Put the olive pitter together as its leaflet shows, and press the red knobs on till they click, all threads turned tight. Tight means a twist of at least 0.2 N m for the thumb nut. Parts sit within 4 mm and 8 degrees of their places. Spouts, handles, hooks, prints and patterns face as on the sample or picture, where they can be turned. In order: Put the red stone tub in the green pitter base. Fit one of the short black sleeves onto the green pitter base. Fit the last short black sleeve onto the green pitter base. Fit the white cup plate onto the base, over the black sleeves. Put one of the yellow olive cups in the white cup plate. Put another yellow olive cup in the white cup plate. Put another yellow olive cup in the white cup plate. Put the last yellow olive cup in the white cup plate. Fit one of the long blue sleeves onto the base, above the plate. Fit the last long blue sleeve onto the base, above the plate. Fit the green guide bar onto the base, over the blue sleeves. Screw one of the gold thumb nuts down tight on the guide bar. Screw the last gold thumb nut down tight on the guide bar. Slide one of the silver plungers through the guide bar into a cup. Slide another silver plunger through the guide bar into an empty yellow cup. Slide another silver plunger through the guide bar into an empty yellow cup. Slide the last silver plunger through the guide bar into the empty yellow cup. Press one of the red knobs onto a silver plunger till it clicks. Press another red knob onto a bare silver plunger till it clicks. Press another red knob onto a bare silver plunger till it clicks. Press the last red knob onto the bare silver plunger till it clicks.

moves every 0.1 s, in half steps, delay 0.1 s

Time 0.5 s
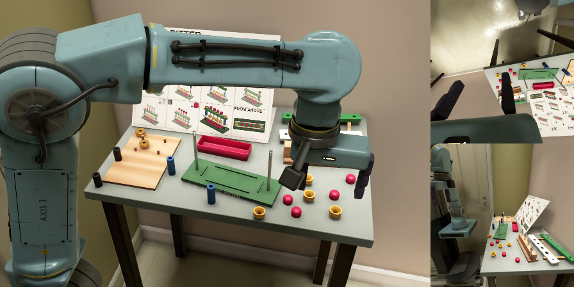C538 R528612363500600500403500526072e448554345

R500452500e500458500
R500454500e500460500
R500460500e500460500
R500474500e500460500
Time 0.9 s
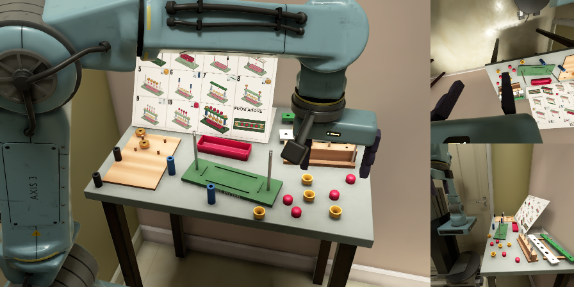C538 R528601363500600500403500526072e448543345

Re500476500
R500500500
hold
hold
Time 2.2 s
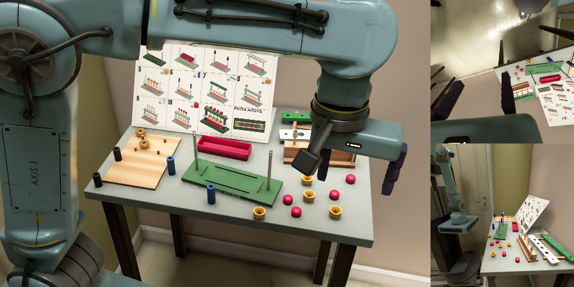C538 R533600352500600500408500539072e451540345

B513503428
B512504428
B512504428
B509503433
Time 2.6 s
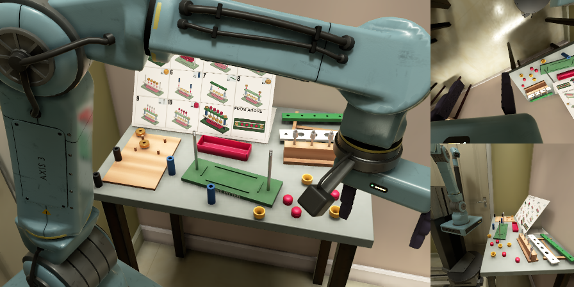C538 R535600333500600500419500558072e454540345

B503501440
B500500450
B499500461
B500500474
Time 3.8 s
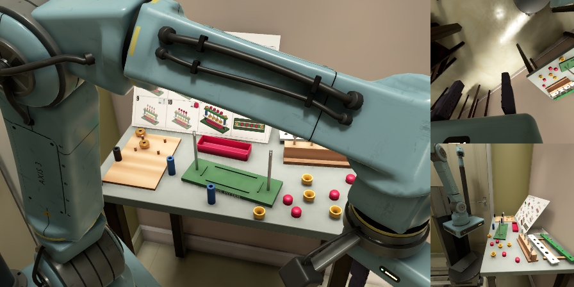C538 R531600310500600500434500575072e455540340

R488520555500478500500
R485528577500470500500
R481534591500466500500
R480536595500464500497
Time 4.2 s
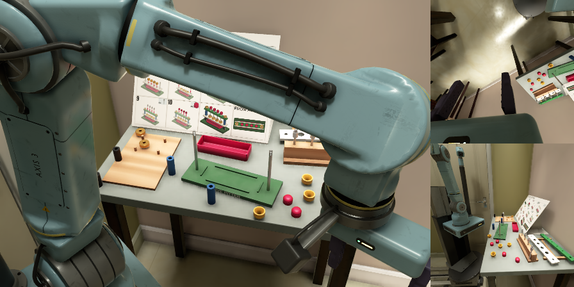C538 R529605324500600500422500562072e451539345

R480536598500462500500
R480536598500462500500
R480538595500464500500
R481536594500464500500
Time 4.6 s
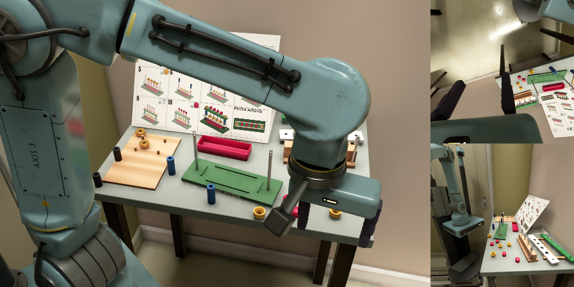C538 R524613345500600499407500537069e446538351

R481536597500462500500
R480536595500464500500
R480536595501464501497
R481536597501464501500
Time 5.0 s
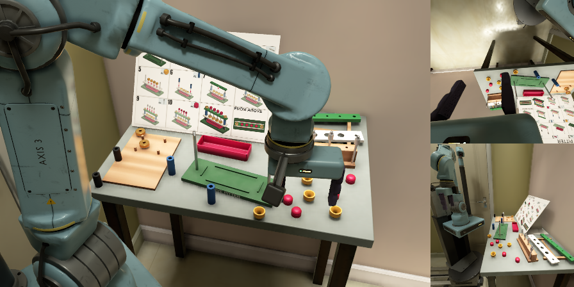C538 R520621367500600499400500510069e445538354

R482536596500462500500
R480536595501462499500
R481536594501464499500
R481536594500464500500e560510496
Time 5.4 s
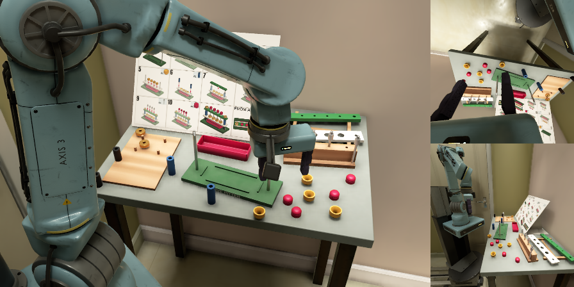C538 R515629389500600499402500480066e451538355

R481536597500464500500
R482536596500464500500
R482534596501462501500
R481536597503462500497
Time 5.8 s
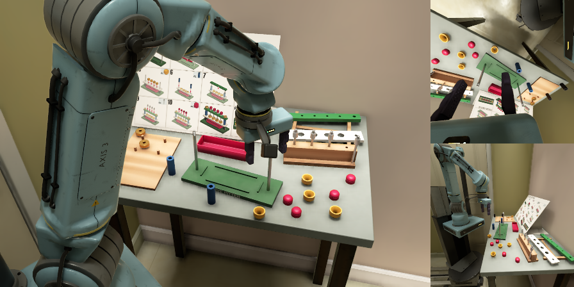C538 R511638413500600499413499450066e470543357

R481536597501464499500
R481536597500464500496
R482536596500462500500
R481536597501462499500
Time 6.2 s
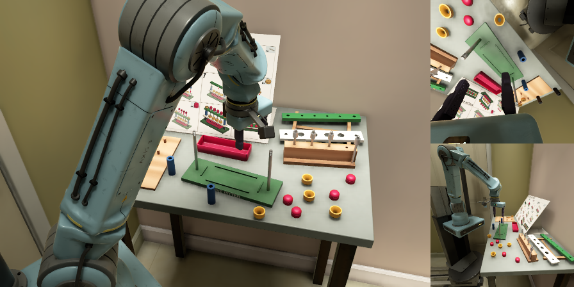C538 R507646432500600499428499430061e482549366

R481534597501464499500
R482536596501464501500
R484546589501466501500
R484556580500468500500
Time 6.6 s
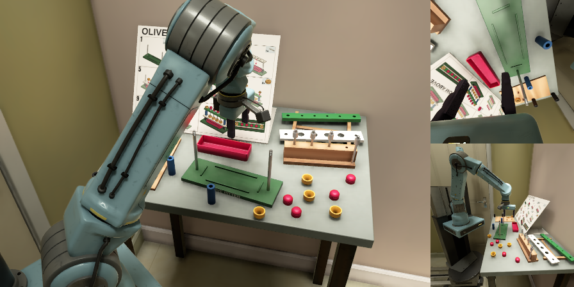C538 R503654453500600500450500413061e492559381

R488562560501476499500
R494562535501488499500e525544542
R498550515500494500500e520534525
R500532506
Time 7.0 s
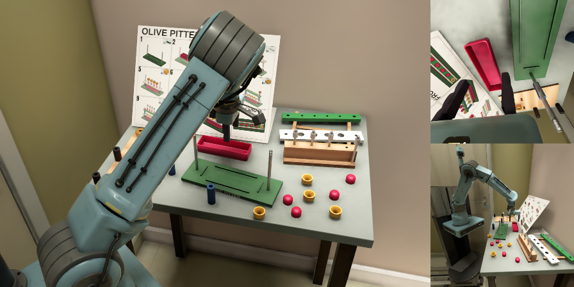C538 R501668465500600499464499407061e499571395

R499512499
R500502497
hold
hold
R498510507
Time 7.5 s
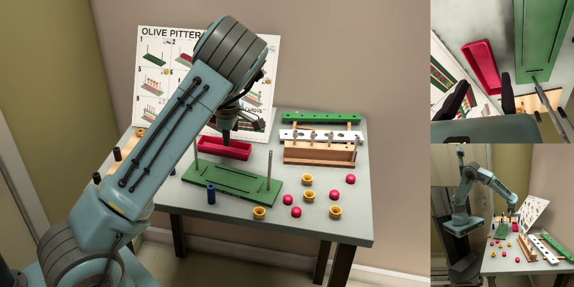C538 R500671465500600499465499406061e500573397

R497522514
R495536518
R495542518
R498542513
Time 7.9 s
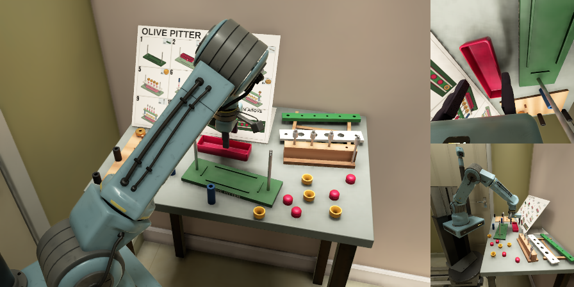C538 R500676468500600499465499406061e501578402

R500534506503498500500
R501524501
R501516501
R500508503
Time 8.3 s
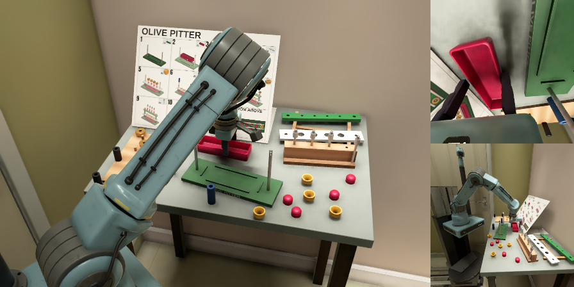C538 R500683469500600500466500406061e502581404

hold
hold
R500500500500500500486
hold
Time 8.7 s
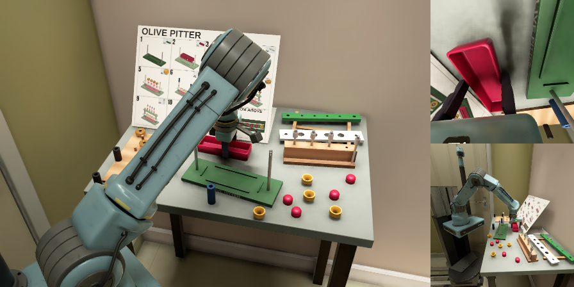C538 R500684469500600500466500406061e502582405

hold
hold
hold
hold
R501484499
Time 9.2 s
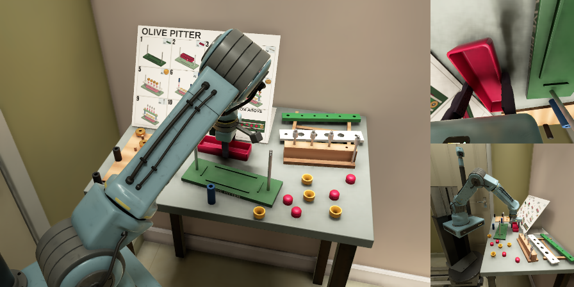C538 R500684469500600500466500406049e502582405

R504462493
R518440475500504500500
R531428454
R536424439500504500500
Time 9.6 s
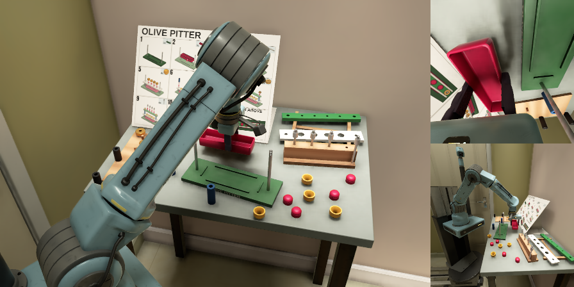C538 R503674466500600500464500407049e501577400

R531428430500506500500
R514440418499508501500e485446419
R496460414499508501500e479452424
R482500422500506500500
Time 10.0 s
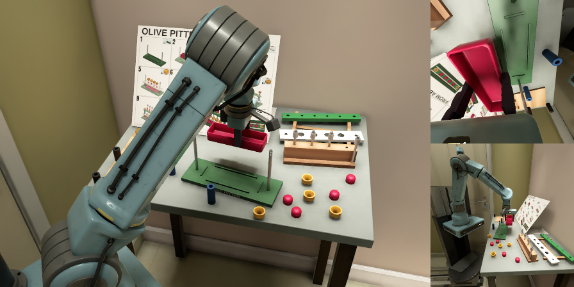C538 R507660449500600500460500408049e499564383

R474540437500504500500
R482564463
R489572480
R496558493
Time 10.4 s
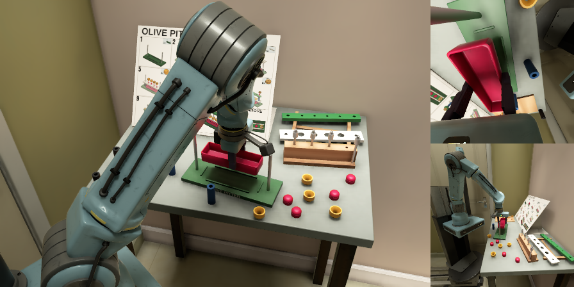C538 R503669437500600500457500409049e497561377

R499534499
R500516500
hold
hold
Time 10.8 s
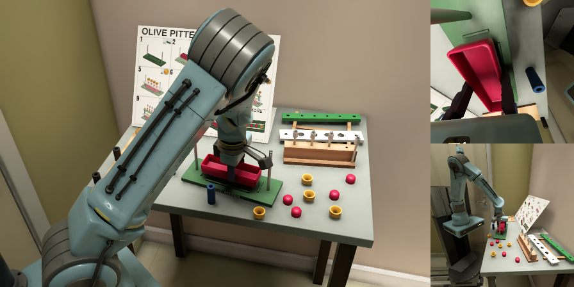C538 R503676437500600500457500409049e500564381

hold
R500502500
R500506500
R501510499
R501512499
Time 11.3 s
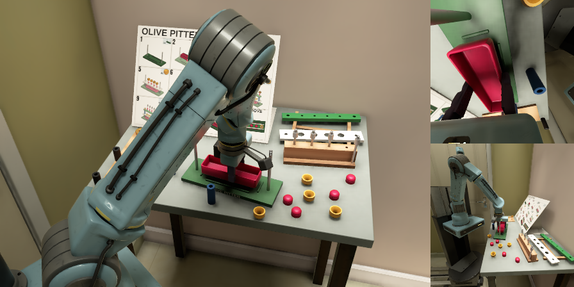C538 R503677437500600500458500409049e500565381

R500510500
R500510500
R501510499
R501508499
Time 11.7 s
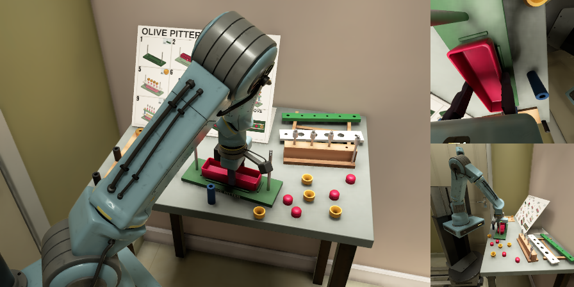C538 R503679436500600500458500409049e501566382

hold
hold
R499500501501500501509
hold
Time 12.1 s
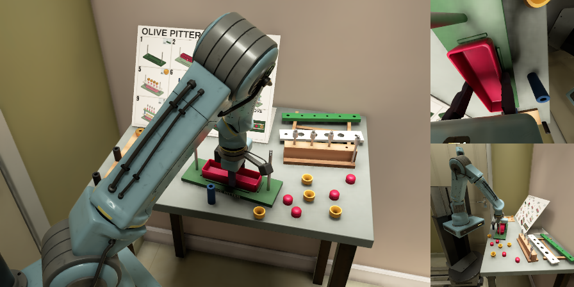C538 R503680436500600500458500409049e501567383

R500500500500500500500
hold
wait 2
R500498497
R499488496
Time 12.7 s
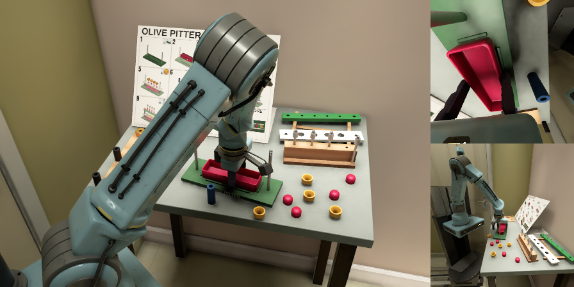C538 R503680436499600501458500409058e501567382

R499472499
R492456497499500499500
R478446494499500496500
R455446487497500494500
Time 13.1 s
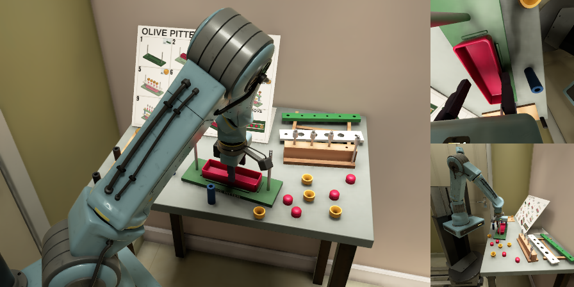C538 R501673436500600500458500409058e496561378

R429450479493500490500
R412458478493500487500e418450497
R406464481493500484496e421458503
R404476485492500486500e423468514
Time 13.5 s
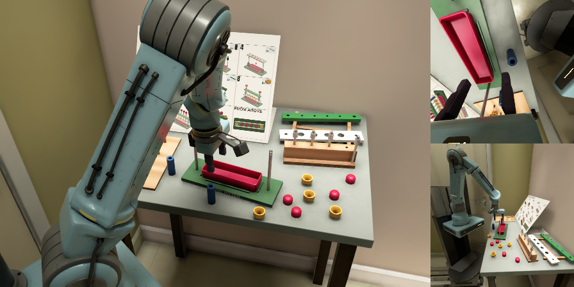C538 R485662432509600497458501409058e479550378

R400486495492500486492e431480529
R399500506492502486500e446494545
R400512513493502484495e460508562
R403520519493500484500
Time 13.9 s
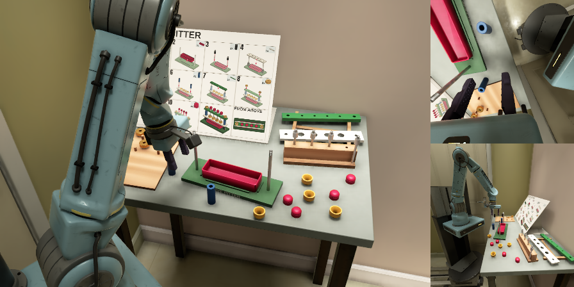C538 R466660431519598492457501410049e468547383

R402524521492500486495
R404524523492500486500
R404524523492500486495
R403524522492500486500
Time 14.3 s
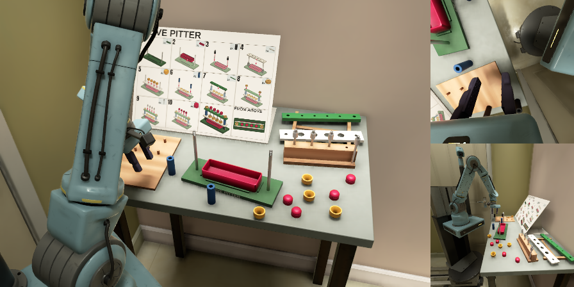C538 R444665436530594486457500410039e460553401

R403524522492500486497
R411522522493500487500
R424520519495500488500
R443516512496500490500
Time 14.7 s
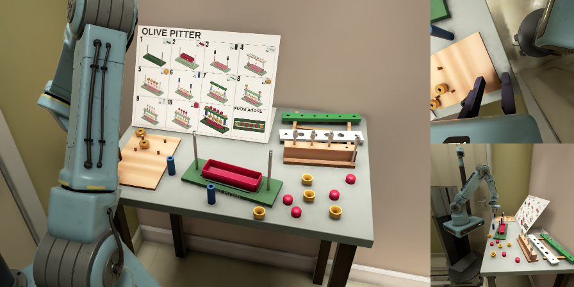C538 R423670441541589481457500410030e447562418

R464508509497500494500
R484504504
hold
R499500501
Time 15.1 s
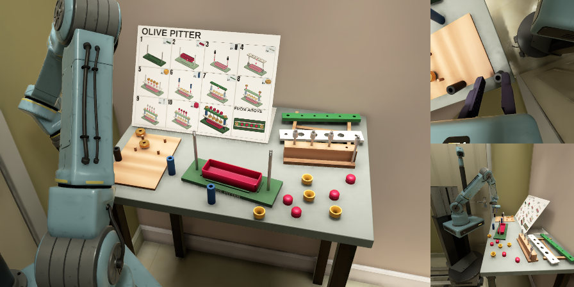C538 R414672442545587479457500410030e439567424

hold
hold
R500508500
R500520500
R499528501
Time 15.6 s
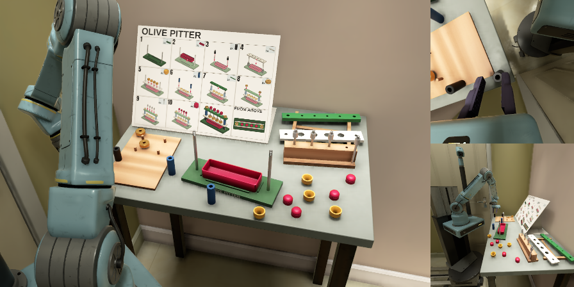C538 R414673443545587479457500410030e439568425

R500530503e502524523
R500526503
R503524503
R501516501
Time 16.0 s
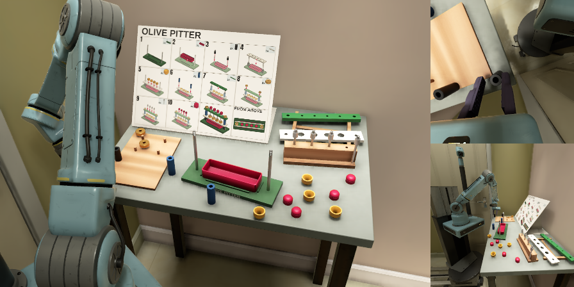C538 R414679443545587479457500410030e439572429

hold
hold
R500500500500500500485
hold
